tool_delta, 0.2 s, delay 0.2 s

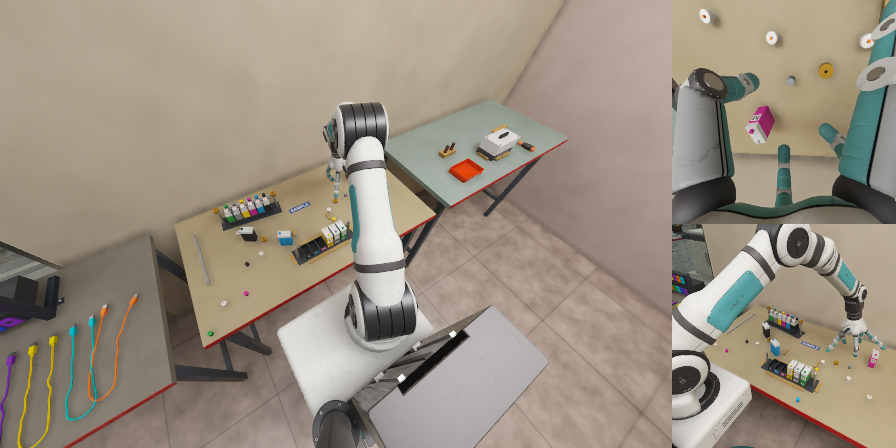R 39 725 778, 18 98 12, -79 7 60, 94, tips 0 -55 146, 113 -37 129, 32 44 147, -32 45 146, -112 -37 129. Base. Camera 861, 0 82 58, 100 0 0

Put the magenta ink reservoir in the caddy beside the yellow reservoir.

R414535526500499499501t500501500i499500500m500500500r500501500l500500500 B500500500
